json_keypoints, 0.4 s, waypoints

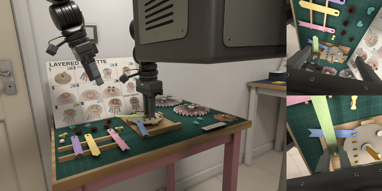R 385 27 72, 2 0 -100, 100 4 2, 22. L 456 192 203, 1 -31 -95, 100 3 1, 110. Base. Camera -167 301 279, 89 -41 -22, -43 -90 -5
{"right": {"points": [383.7, 27.1, 191.8, 364.7, 25.7, 71.5, 406.3, 27.5, 72.2]}, "left": {"points": [453.8, 229.9, 316.9, 520.6, 194.0, 203.4, 390.6, 190.2, 202.7]}, "base": [0.0, 0.0, 0.000]}

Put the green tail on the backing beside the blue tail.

{"right": {"points": [401.6, 26.1, 178.1, 400.5, 9.1, 57.7, 424.5, 39.6, 59.5]}, "left": {"points": [453.8, 229.7, 317.2, 520.6, 193.9, 203.7, 390.7, 190.1, 202.9]}, "base": [0.1, 0.0, 0.000]}
